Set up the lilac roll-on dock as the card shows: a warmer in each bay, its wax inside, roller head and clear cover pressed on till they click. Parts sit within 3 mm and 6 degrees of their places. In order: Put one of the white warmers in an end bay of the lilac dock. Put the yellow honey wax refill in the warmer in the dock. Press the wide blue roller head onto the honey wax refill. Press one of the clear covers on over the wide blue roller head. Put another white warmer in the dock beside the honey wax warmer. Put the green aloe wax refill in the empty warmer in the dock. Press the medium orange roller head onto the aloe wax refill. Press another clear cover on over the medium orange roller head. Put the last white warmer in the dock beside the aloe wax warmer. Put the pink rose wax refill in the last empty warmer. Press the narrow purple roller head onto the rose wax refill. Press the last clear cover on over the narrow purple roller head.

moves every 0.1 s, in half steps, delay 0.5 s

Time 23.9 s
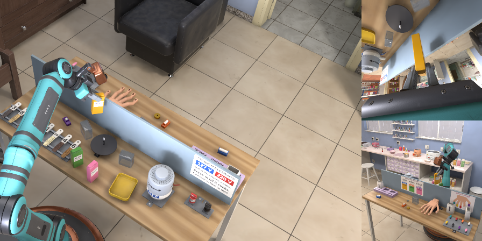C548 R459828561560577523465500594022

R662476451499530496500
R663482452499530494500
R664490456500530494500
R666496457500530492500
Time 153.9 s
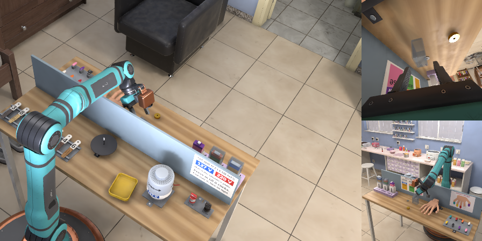C548 R502874579545581462564500576058

hold
R500504497
hold
R499498498500500500486
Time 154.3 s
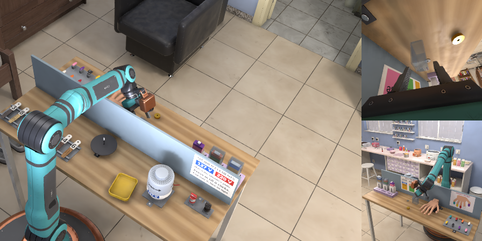C548 R504880578545581461565500576058

R499498498
hold
hold
R500498497500500500485
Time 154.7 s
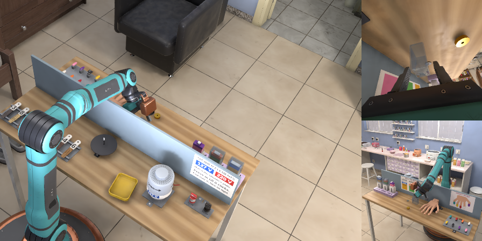C548 R505883577545581462565500576058

hold
hold
hold
hold
